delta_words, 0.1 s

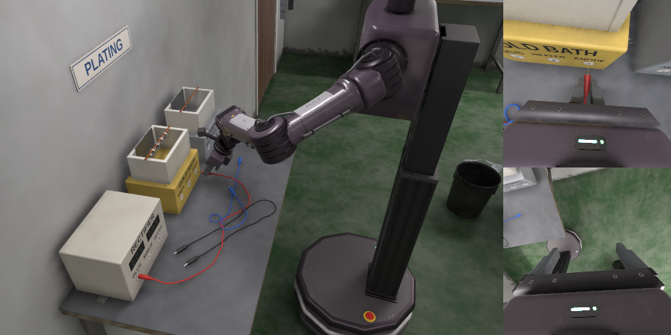R 134 479 1590, 0 100 0, 32 0 95, 110. L -166 869 1080, -49 86 11, 22 0 98, 11. Base. Camera 925, -1 62 78, 100 1 0

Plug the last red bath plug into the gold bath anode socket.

R right 0 tipaway 0 L left 2 tipaway 0 close 11 B500500500
